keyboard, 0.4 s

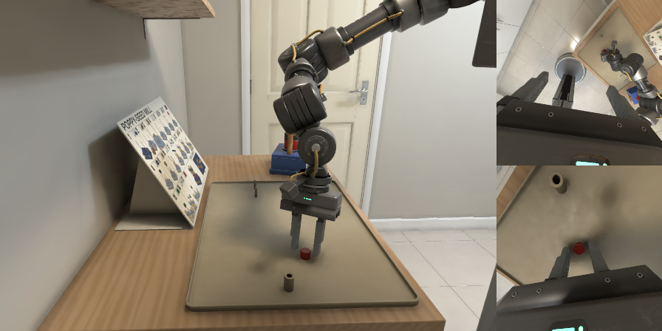R 116 382 575, -8 99 -15, -88 0 48, 35. L 240 -157 423, 0 100 0, -51 0 86, 110. Base. Camera 1275, 0 34 94, 100 1 0

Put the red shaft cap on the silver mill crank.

R> f5 s2
